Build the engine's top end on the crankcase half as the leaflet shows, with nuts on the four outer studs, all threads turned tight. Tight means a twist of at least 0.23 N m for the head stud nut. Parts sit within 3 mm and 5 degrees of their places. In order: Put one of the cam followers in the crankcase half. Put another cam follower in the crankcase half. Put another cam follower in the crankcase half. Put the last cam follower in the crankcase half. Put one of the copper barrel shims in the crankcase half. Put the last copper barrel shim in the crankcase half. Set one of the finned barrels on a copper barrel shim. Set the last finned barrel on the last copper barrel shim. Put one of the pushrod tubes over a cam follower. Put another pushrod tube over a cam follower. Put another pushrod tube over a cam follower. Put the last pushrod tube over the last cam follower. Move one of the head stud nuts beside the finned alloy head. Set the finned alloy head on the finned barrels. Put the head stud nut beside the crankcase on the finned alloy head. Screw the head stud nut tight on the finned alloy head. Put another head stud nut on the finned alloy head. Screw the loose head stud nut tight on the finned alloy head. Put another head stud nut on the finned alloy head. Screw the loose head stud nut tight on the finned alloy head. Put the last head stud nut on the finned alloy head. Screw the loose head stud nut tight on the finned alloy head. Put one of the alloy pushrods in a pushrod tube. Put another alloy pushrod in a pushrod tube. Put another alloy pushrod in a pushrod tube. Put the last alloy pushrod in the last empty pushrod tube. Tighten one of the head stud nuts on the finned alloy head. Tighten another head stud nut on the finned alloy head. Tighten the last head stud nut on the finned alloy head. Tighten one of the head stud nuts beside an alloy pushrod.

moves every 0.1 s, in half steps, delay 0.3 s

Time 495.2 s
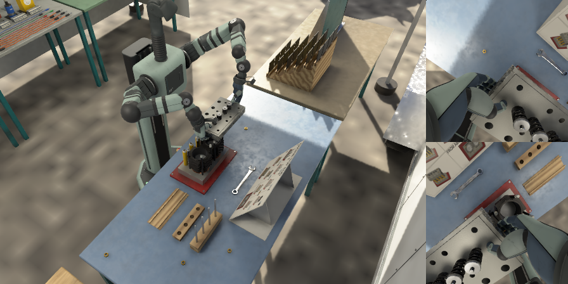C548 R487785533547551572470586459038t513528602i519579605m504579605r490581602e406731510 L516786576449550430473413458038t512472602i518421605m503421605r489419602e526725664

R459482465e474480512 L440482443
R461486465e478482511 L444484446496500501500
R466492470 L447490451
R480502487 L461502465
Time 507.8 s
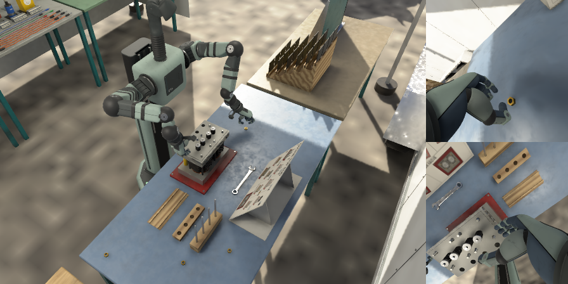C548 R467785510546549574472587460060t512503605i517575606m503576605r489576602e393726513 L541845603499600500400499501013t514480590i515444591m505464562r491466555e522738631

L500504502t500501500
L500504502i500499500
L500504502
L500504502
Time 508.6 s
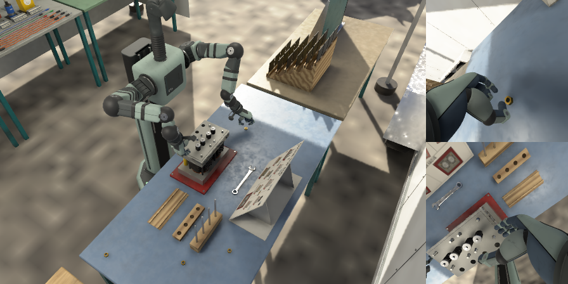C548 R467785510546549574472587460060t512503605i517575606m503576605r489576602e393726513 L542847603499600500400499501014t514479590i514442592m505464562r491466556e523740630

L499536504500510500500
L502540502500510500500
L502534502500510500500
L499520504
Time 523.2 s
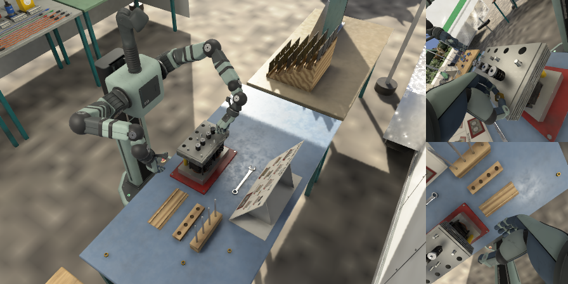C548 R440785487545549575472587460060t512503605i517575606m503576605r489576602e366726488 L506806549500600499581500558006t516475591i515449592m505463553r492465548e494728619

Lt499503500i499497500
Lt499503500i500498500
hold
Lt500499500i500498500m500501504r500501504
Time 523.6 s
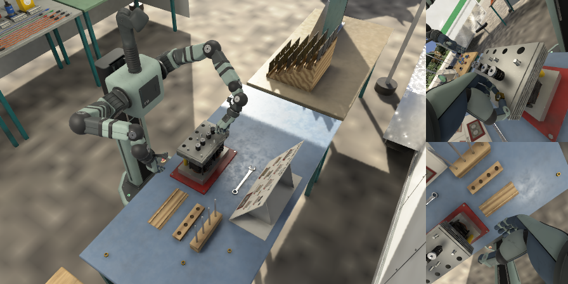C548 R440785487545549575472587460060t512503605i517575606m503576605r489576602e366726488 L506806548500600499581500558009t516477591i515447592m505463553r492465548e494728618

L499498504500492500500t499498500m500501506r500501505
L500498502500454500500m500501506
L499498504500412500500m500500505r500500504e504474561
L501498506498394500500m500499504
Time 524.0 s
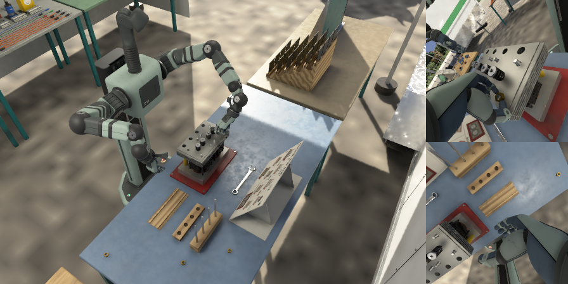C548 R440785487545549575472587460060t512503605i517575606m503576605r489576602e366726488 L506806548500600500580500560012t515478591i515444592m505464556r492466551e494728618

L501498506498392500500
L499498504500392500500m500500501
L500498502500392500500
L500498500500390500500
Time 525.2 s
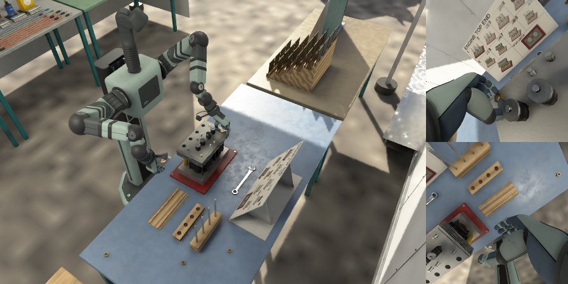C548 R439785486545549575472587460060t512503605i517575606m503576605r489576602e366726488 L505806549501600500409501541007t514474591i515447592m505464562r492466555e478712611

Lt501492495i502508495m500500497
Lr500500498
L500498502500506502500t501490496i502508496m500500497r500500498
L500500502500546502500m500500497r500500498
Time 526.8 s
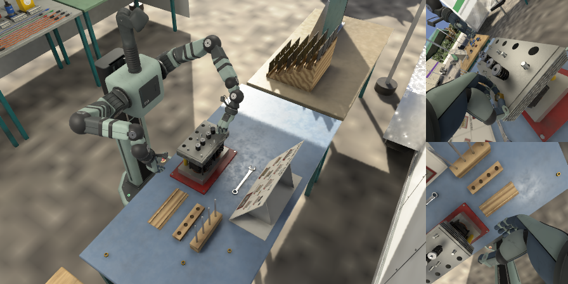C548 R440785487545549575472587460060t512503605i517575606m503576605r489576602e366726488 L505806549501600499575500566006t516474590i515449591m505463553r492464548e494727621

Lt499501500i500499500
Lt499502500i500499500
Lt499503500i500497499
hold
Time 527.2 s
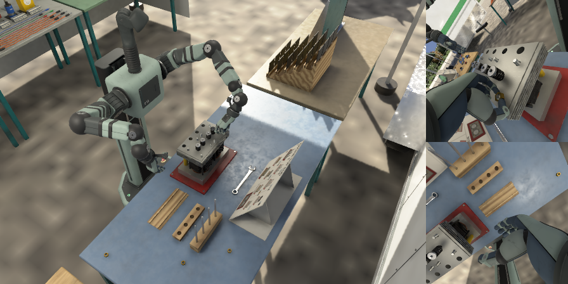C548 R440785487545549575472587460060t512503605i517575606m503576605r489576602e366726488 L506806549501600499581500558007t515476591i516448592m505464554r492465549e494729619

Li500498500
Lt500499500i499499501m500500504r500501503
Li499499501m500500505r500501505
Li499499500m500500505
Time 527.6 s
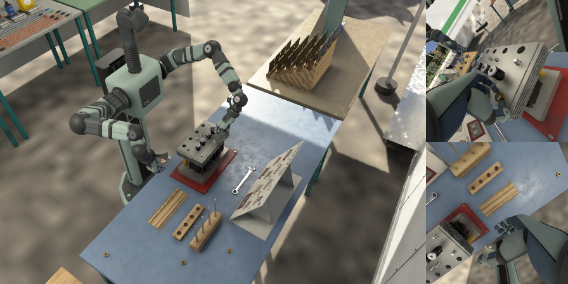C548 R440785487545549575472587460060t512503605i517575606m503576605r489576602e366726488 L505806548500600499581500558011t515479591i516445591m505464554r492465549e494729618

Li499499500m500499504r500500504
Lm500499503
hold
Lm500500501
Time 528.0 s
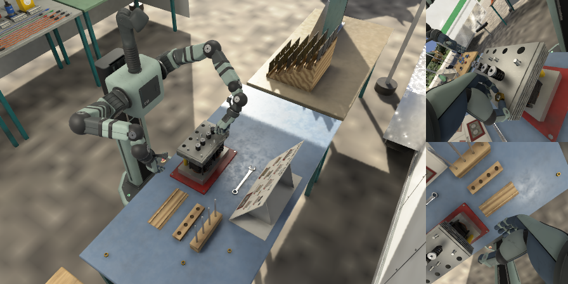C548 R440785487545549575472587460060t512503605i517575606m503576605r489576602e366726488 L505806548500600499581500558011t515477591i515444591m505464560r492466554e494729618

L497498504
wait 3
L499500504500454500500
L499500504500408500500
L499496506500392500500e501472565
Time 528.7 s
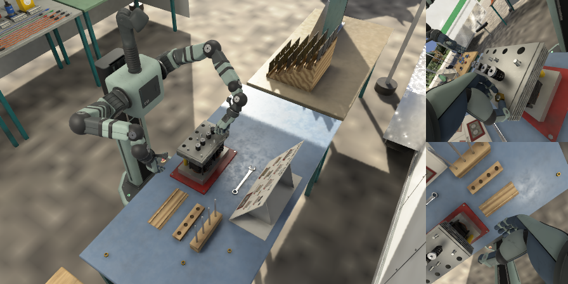C548 R440785487545549575472587460060t512503605i517575606m503576605r489576602e366726488 L505806548500600499581500558011t515477591i515444592m505463562r492466555e494728618

L499496506500392500500
L501498504498392500500
L502500500498392500500
L500498500500390500500
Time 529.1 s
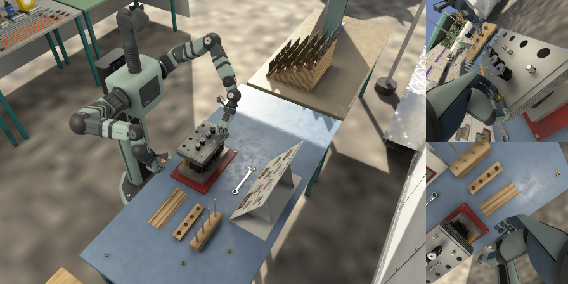C548 R440784487545549575472587460060t512503605i517575606m503576605r489576602e366726488 L505806549500600500528500596012t514478591i515444592m505463562r492466555e493722631

L500498502500390500500
L498498502500392498500
L498498502500398498500t500498500i500502500
L498498502498436498500t500495500i500505500
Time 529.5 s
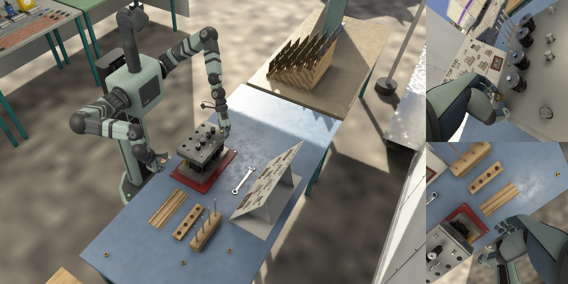C548 R440785487545549575472587460060t512503605i517575606m503576605r489576602e366726488 L506806549499600500448500585011t514477591i515444592m505463562r492466555e486714625

L500498502500478500500
Li501505500
L501500506500500500500t500501499i500501499
Lt500497497i501504497m500500499r500500499
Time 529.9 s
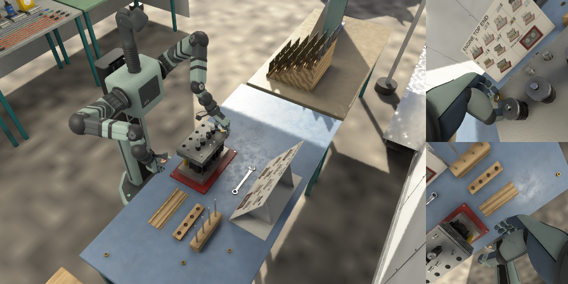C548 R439785486545549575472587460060t512503605i517575606m503576605r489576602e366726488 L505806549500600499409501542007t515475591i515446592m505463562r492466555e478713611

Lt500493496i501507496m500500497r500500497
Lt500492496i501508496
L500498502500508500500t501491497i502509497m500500497
L500500502500546500500m500500497r500500498
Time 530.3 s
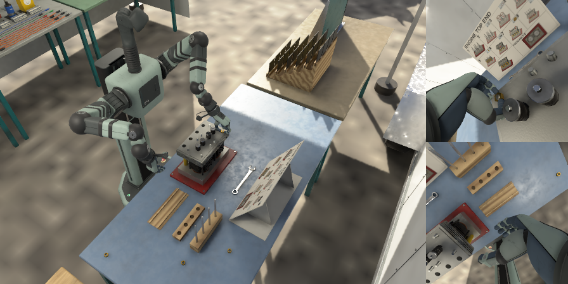C548 R440785487545549575472587460060t512503605i517575606m503576605r489576602e366726488 L506806549500600500409500541006t515474590i515448591m505463561r492466555e478713611

L500500502500588500500t501491496r500500498e553514586
L500500502500606502500m500500497r500500498
L500500500500610502500
L498500500500610500500i500509495m500500498r500499498
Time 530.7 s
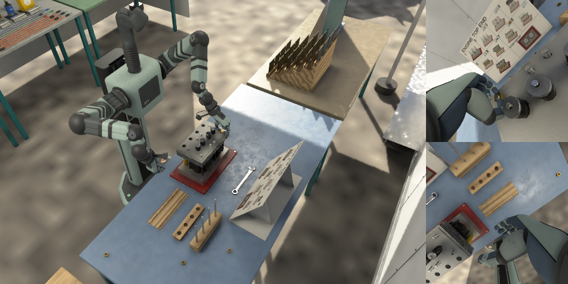C548 R439785487545549575472587460060t512503605i517575606m503576605r489576602e366726488 L506806549500600500422500562005t514474590i516449592m505463557r492466551e484713621

L498500500498610498500
L498500500498610500500m500499498r500499498
L498500500500610500500
L498500500500610500500
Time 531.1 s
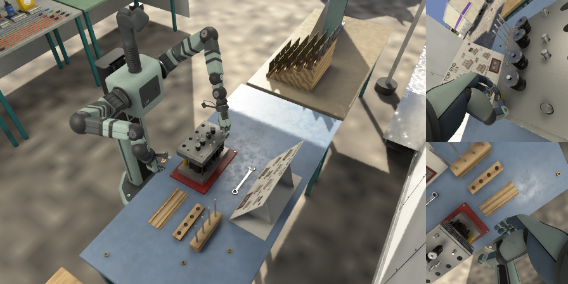C548 R440785487545549575472587460060t512503605i517575606m503576605r489576602e366726488 L505806549500600500493500600006t515474590i515449592m505463555r492466549e492720632

L498500500500602500500t500493497i501506497r500499499
L498500500500564498500t500498499i501502499r500499500
Lt499500500i500499500m500500501r500500501
L498500502502502500500t499501500r500501501
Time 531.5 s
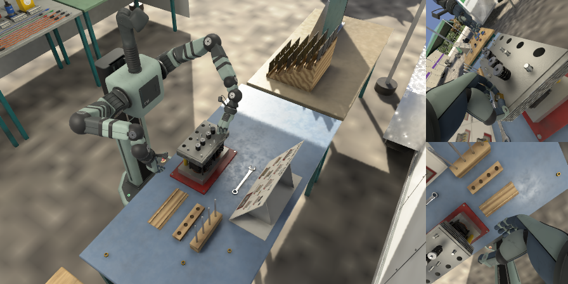C548 R440785487545549575472587460060t512503605i517575606m503576605r489576602e366726488 L505806549500600499569501572006t515475590i515449591m505462553r492465548e494728621

Lt499501500
Lt500502500i500499500
Lt499503500i499497500
Lt499503500
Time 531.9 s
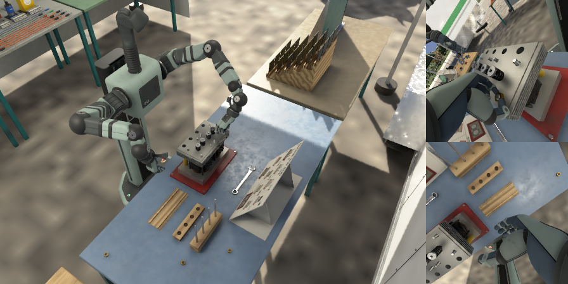C548 R439785487545549575472587460060t512503605i517575606m503576605r489576602e366726488 L505806549500600499581500558008t515475590i515448591m505462554r492465548e494729619

L498498502500492500500
L499498504500454500500t500499500i500499500m500501503r500501503
L501498504500412500500i500499500m500500505r500501505e506474562
L501498506500394500500m500500505
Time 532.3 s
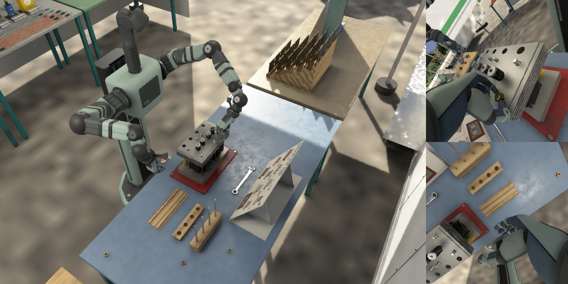C548 R440785487545549575472587460060t512503605i517575606m503576605r489576602e366726488 L505806548500600499581500559012t515479590i514445592m505462554r492465548e494728619

L499498506500392500500m500500505r500500504
L499498504500392500500m500501503r500500502
L500498502500392498500
L500498500500392498500m500500501r500500501
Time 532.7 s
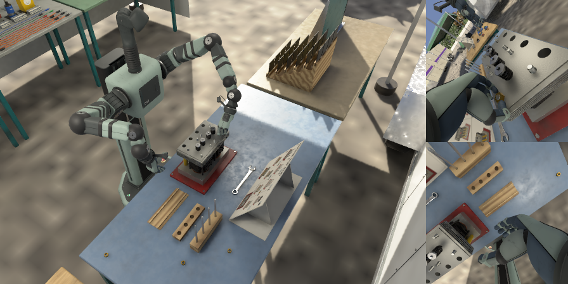C548 R440784487545549575472587460060t512503605i517575606m503576605r489576602e366726488 L505806549500600500528500596012t514478590i514444592m505463559r492466553e493722631

L500498502498390498500m500500501e460474435
L500498502498390498500
L500498502500400500500t500498500i500502500
L498498502500438500500t500495500i501505500
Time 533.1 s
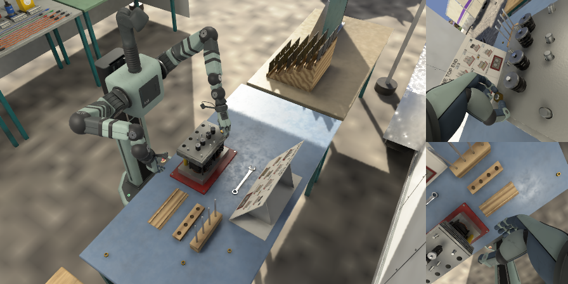C548 R440785487545549575472587460060t512503605i517575606m503576605r489576602e366726488 L506806549499600500448499585011t515477590i514444592m505463561r492466555e486715625

L498500502500478498500
Li501505500
Lt500501499i500502499
Lt500497498i500505497m500500499r500500499
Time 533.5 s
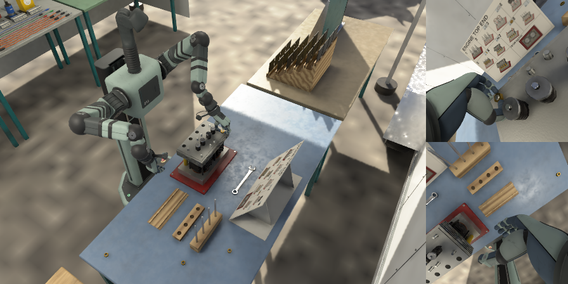C548 R439785486545549575472587460060t512503605i517575606m503576605r489576602e366726488 L505806549500600500409500542007t515475590i515447592m505464562r492466555e479713611

Lt500493496i501508495m500500497r500500497
Lt501492496i502508495
L499498504500506500500t501491496i502509496m500500497
L499498504500546502500m500500497r500500498
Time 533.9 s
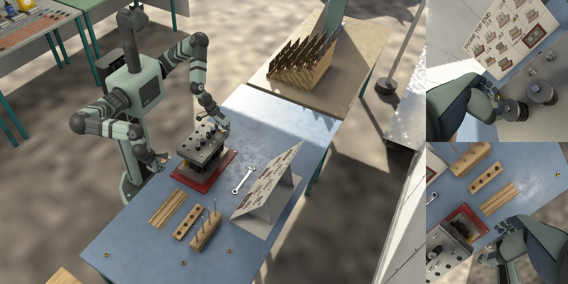C548 R440785487545549575472587460060t512503605i517575606m503576605r489576602e366726488 L506806549500600500409500542006t515474590i515448591m505464562r492466555e479713611

L500498502500588502500r500500498
L500500502498606500500m500500497r500500498
L500500502498608500500
L500500500500610500500m500500498r500500498
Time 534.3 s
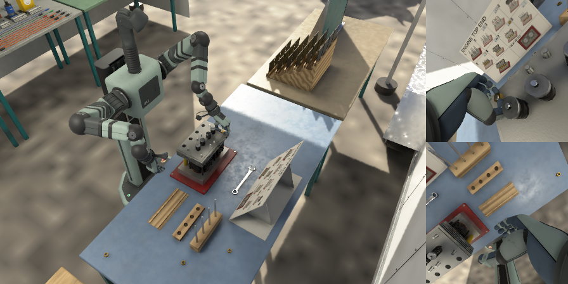C548 R439785486545549575472587460060t512503605i517575606m503576605r489576602e366726488 L505806549500600501422499562006t515474590i516448591m505463558r492466552e484714621

L500500500500610500500
L500500500500610500500m500499498r500499498
L498500500500610500500
L498500500500610500500
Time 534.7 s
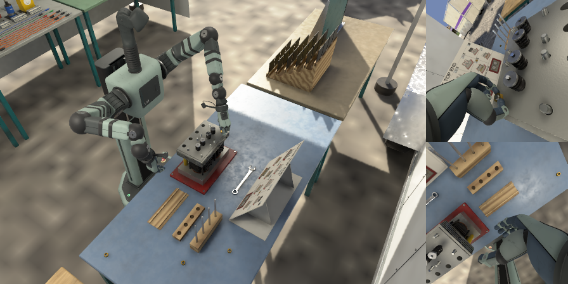C548 R440785487545549575472587460060t512503605i517575606m503576605r489576602e366726488 L505806549500600500493500600006t515474590i516449591m505463555r492466549e492720632

L498500500500602500500t500493497i500506497
L498500500500562500500t500498499i500502499
L498498500500522500500t499500500i501500500m500500501
Lt499501500i500499500
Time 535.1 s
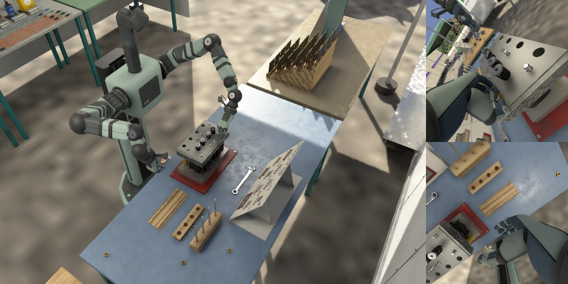C548 R440785487545549575472587460060t512503605i517575606m503576605r489576602e366726488 L505806549500600499569500572006t516474590i516449591m505462553r492465548e494728621

Lt499501500i500499500
Lt499502500i500499500
Lt499503500i500498500
hold
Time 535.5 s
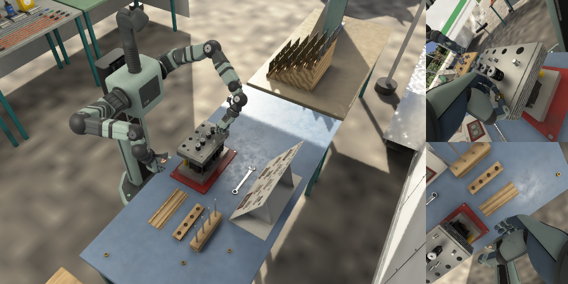C548 R440785487545549575472587460060t512503605i517575606m503576605r489576602e366726488 L505806549500600499581501558008t516476590i516448592m505462554r492465548e494729619

L499500504500492500500
L499500504500454500500t500499500i500498500m500501502r500501502
L499498504500412500500i499498500m500501504r500501504e506478562
L501496506500394500500m500501506r500501505
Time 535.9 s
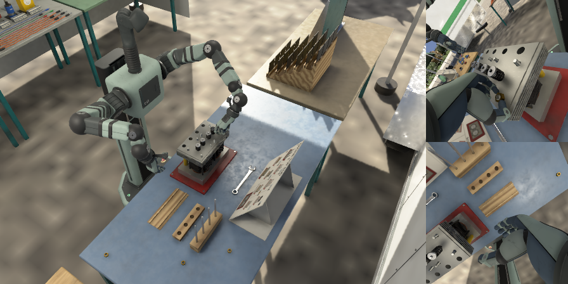C548 R440785487545549575472587460060t512503605i517575606m503576605r489576602e366726488 L505806548500600499581500559012t515479590i516446592m505462554r492465548e494728619

L501498506500392500500t500499500r500500504
L500498502500392500500
L500498500500392500500m500500501
L500498502500390498500m500500501r500500501
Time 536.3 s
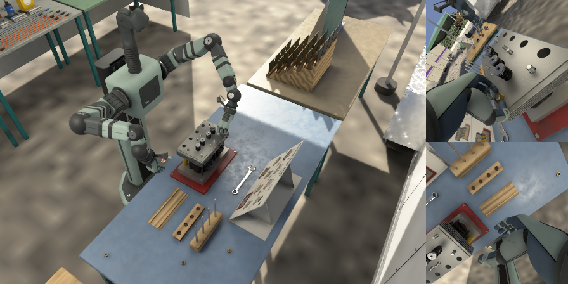C548 R440784487545549575472587460060t512503605i517575606m503576605r489576602e366726488 L506806549500600500528500596011t515478590i515444592m505464559r492466552e493722632

L500498502500390498500m500500502r500500502e463470433
L499498504498392498500
L497500504498400498500t500498500i500502500
L498498502500436500500t500495500i501505500
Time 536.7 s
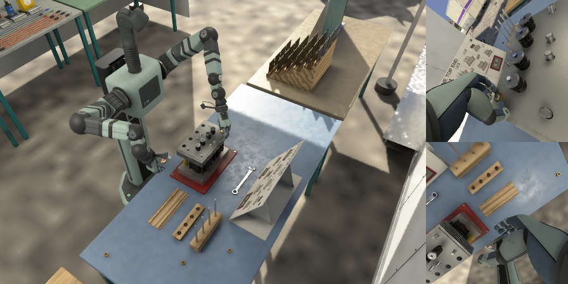C548 R440785487545549575472587460060t512503605i517575606m503576605r489576602e366726488 L506806549500600501447499585011t515477590i515444592m505464561r492466554e487715625

L500498500500476500500
L501500504i501505500
Lt500501499i500502499
Lt500497497i500505497m500500498r500500498
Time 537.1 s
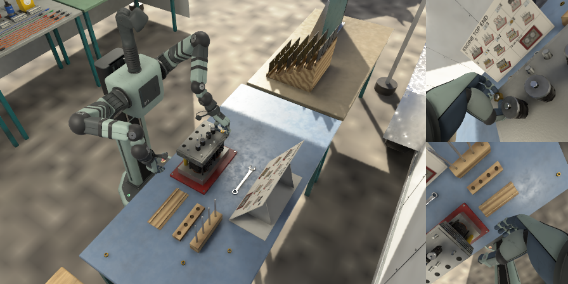C548 R439785486545549575472587460060t512503605i517575606m503576605r489576602e366726488 L505806549500600500409500542007t515475591i515446592m505464562r492466556e479713612

Lt500493496i501508495m500500497
Lt500491496r500500497
L499498504500508500500i502509496m500500497
L500500502500548500500t501491496m500500497r500500498
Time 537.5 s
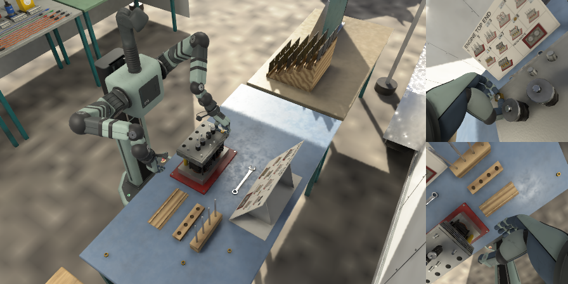C548 R440785487545549575472587460060t512503605i517575606m503576605r489576602e366726488 L506806549500600500409500541006t515475590i515448591m505464561r492466555e479713611

L500500502500588500500r500500498
L500500502500606502500m500500497r500500498
L500500502500608500500
L500500500498610500500m500500497r500500498
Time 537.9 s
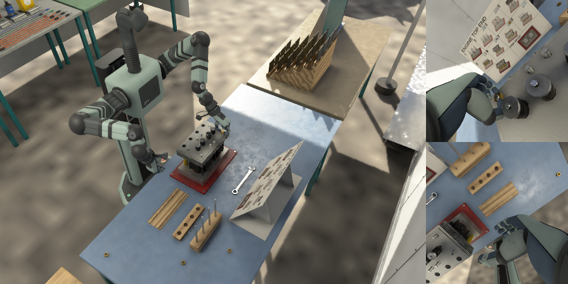C548 R439785486545549575472587460060t512503605i517575606m503576605r489576602e366726488 L506806549500600500422500562006t514474590i516449591m505464558r492466552e484714621

L498500500498610500500e533542522
L498500500500610500500
L498500500500610500500t501490496m500499499r500499498
L498500500500610500500
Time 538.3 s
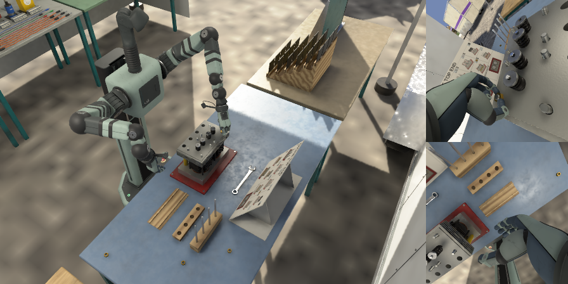C548 R440785487545549575472587460060t512503605i517575606m503576605r489576602e366726488 L505806549500600500493500600006t515474590i516449591m506464554r492466550e493721633

L498500500500602500500t501493497i501506497
L498500500500564500500t500498499i500502499r500501501
L498500500502522500500t500501500i499500500m500501501
Lt499501500i500499500
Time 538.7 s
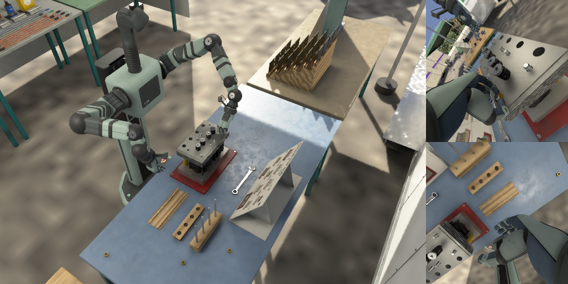C548 R440785487545549575472587460060t512503605i517575606m503576605r489576602e366726488 L505806549501600499569500572006t515474590i516449591m505463553r492465548e494728621

Lt499501500i500499500
Lt499501500i500499500
L498500502500500500500t499503500i500498500
hold
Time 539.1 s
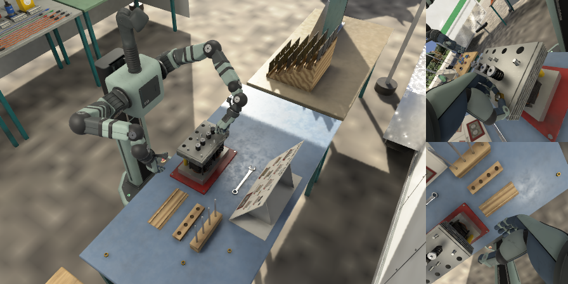C548 R440785487545549575472587460060t512503605i517575606m503576605r489576602e366726488 L505806549500600499581500558008t516476590i516448592m506464554r492466549e494729619

hold
Li500498500m500500502r500500502
Lt500499500i499498500m500500505r500500504
L499498504m500500505r500500505
Lm500500505r500500504
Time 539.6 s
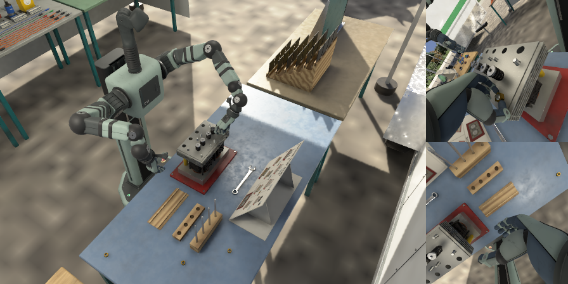C548 R440785487545549575472587460060t512503605i517575606m503576605r489576602e366726488 L505806548500600499581500558011t515479590i516446592m506464554r492466549e494729619

L499498504500492500500m500500504r500500503
L500498502500454500500
L500498502500412500500
L499498506500394500500e501476565
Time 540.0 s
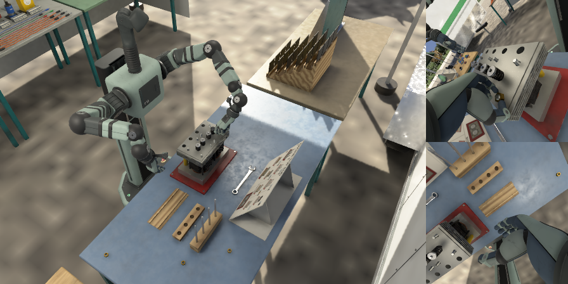C548 R440785487545549575472587460060t512503605i517575606m503576605r489576602e366726488 L505806549500600499581500559011t515478590i515444592m506464560r492466554e494728619

L499498506498392500500
L499498504498392500500
L500498502500392500500
L500498502500392500500
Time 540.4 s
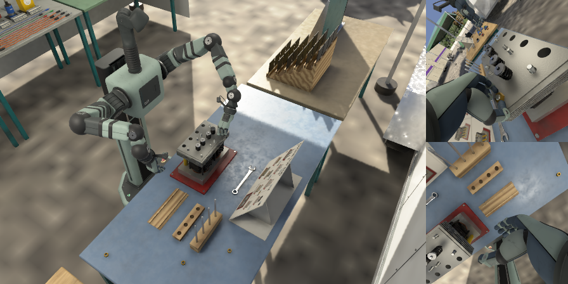C548 R440785487545549575472587460060t512503605i517575606m503576605r489576602e366726488 L505806549500600500528500596011t514478590i515444592m506464562r492466555e494723632

L500498502500392498500
L500500502500390498500
L498498502500398500500t500499500i500502500
L498498502498436500500t500495500i500505500e470502436
